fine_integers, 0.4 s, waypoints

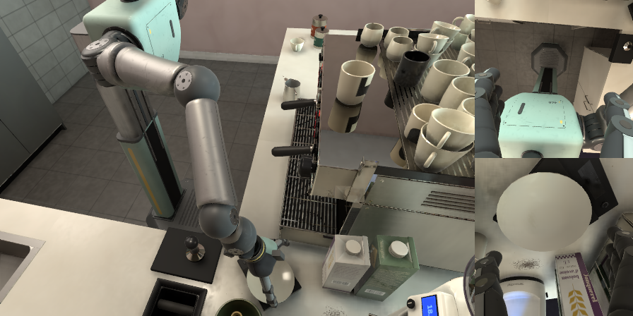R 611 -578 92, 37 10 -92, -6 99 9, 126, tips 0 -78 143, 23 73 146, 0 74 146, -23 77 145. L 334 -48 635, 0 0 -100, 0 -100 0, 126, tips 0 76 145, 23 -74 147, 0 -74 147, -23 -74 147. Camera 614 -862 844, -19 65 -74, 97 23 -5
61123,-57789,9163,-553,27590,1387,12610,0,-7757,14350,2303,7273,14612,0,7408,14596,-2303,7682,14524,33375,-4822,63482,-31390,9,35,12610,0,7574,14486,2303,-7408,14653,0,-7408,14653,-2303,-7408,14653

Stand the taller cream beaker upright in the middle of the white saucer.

58079,-54171,20744,-3031,27339,3151,12610,0,-7423,14465,2303,7025,14627,0,7028,14629,-2303,6983,14646,33336,-4826,63486,-31403,11,10,12610,0,7574,14486,2303,-7408,14653,0,-7408,14653,-2303,-7408,14653
